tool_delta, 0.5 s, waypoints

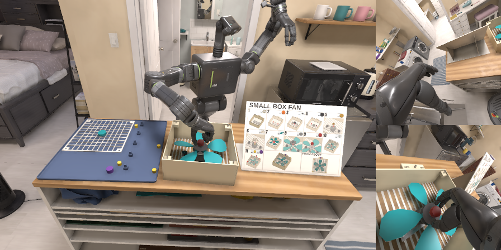R 72 534 695, 0 100 0, 86 0 50, 38, tips 15 20 125, 24 73 126, 6 73 125, -10 40 66, -21 39 60. L 505 198 1160, 0 100 0, -39 0 92, 96, tips 15 12 123, 21 -106 124, 4 -106 125, -13 -107 122, -28 -104 102. Base. Camera 640, 2 55 84, 100 -3 0

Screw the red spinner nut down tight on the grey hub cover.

R500500502499500411500t500500500i500500500m500500500r500499499l500500500 L500500500500500500500 B500500500
